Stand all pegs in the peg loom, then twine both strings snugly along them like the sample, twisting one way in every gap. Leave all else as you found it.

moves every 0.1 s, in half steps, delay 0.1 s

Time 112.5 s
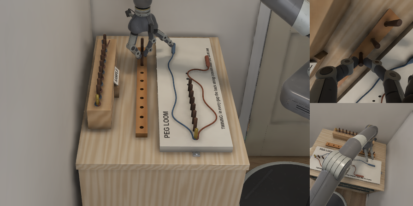C538 R494744643500600500581500558009t500482677i530625657m500514679r470624657e583648611

R500480500t500514494i500493506m500477489r500493506
R500468500t500514494i500492506r500492506
R501462498i500492506r500492506
R508462494i500492506r500492506
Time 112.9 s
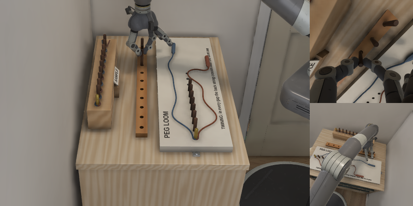C538 R494739643500600500581500559006t500483675i530616664m500512678r470616664e584646610

R519470487i500492505r500492505
R537482472501500498500i500492505r500492505
R556494456i500492505r500492505e545442481
R573498442501500496500i500492505r500492505
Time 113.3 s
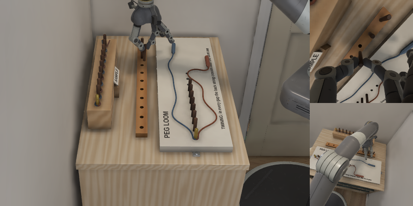C538 R498734640500600501581500558006t500483675i530607670m500512678r470607670e588640608

R586498437
R590500432503500497500
R590500432
R587500432501500496500
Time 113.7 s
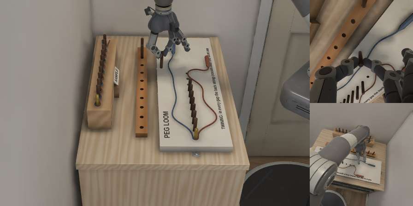C538 R518734624501600502581497558006t500483675i530600675m500512678r470600675e606622599

R586500434
R574500445501500496500
R559502456
R535512472
